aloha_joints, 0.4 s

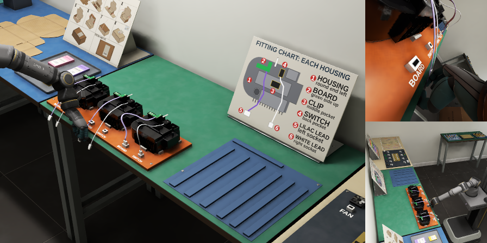R joints -32 67 -36 76 1 60 101, 513 -32 -22, -15 3 -99, -7 -100 -2, 5, tips 15 26 90, 15 50 91, 5 37 60. Torso joints 550. Base. Camera -292 -1432 1079, 57 61 -55, 73 -69 -1
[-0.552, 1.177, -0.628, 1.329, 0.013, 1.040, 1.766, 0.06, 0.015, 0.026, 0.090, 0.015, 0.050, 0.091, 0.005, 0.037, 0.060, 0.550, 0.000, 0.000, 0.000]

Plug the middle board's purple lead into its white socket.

[-0.552, 1.178, -0.628, 1.328, 0.013, 1.041, 1.766, 0.00, 0.016, 0.035, 0.086, 0.017, 0.041, 0.087, 0.005, 0.037, 0.056, 0.550, 0.000, 0.000, 0.000]
